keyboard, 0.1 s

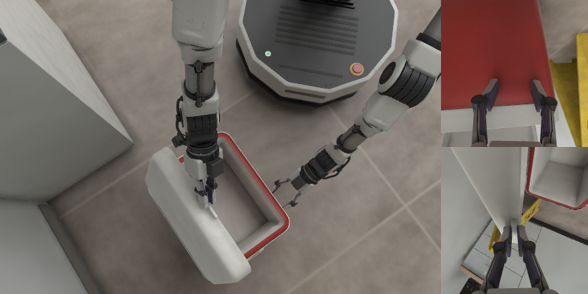R -34 826 40, 4 69 -72, 72 48 50, 9. L 183 1152 54, -62 59 -51, 58 -9 -81, 56. Camera 1380, 0 98 19, 100 0 0

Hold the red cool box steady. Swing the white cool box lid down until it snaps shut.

R> d15 f7 w9 k1 j2 x9 L> x1
